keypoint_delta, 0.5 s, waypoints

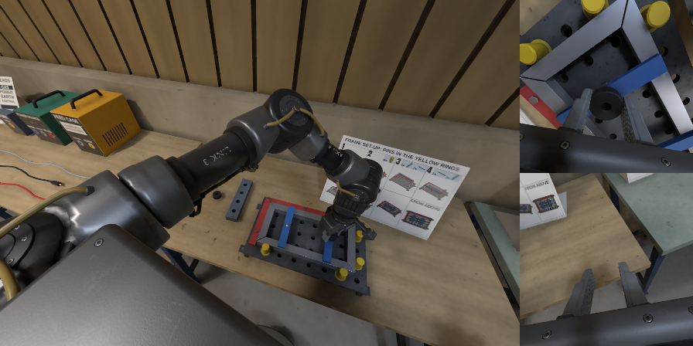R 590 546 -56, 39 61 68, 87 0 -50, 34. L 241 622 315, 0 100 0, -91 0 -42, 38. Base. Camera 730, 0 72 70, 100 0 0

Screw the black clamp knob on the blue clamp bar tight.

R500500500 L499499501480500530521500470 B500500500
